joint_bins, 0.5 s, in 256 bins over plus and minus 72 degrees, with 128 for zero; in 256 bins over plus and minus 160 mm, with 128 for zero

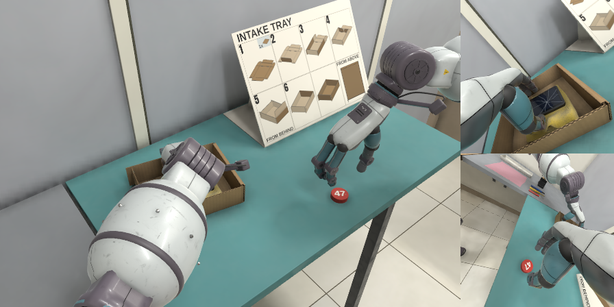R joints 55 63 -45 128 -103 62 158, 511 -178 80, 0 -2 -100, 30 95 -2, 63, tips 21 16 153, 30 99 155, 6 100 155. L joints 75 44 -71 107 23 -56 54, 755 91 27, 19 -6 -98, -94 28 -20, 72, tips 23 -27 150, 30 -119 155, 5 -119 155. Torso joints 467. Base. Camera 164 459 710, 58 -50 -65, -66 -75 -1

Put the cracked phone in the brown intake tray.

128 128 128 128 127 128 128 133 128 128 128 128 128 128 128 128 128 128 128 128 129 129 127 128 216 126 146 128 128 128 128 128 128 128 128 128 128 128
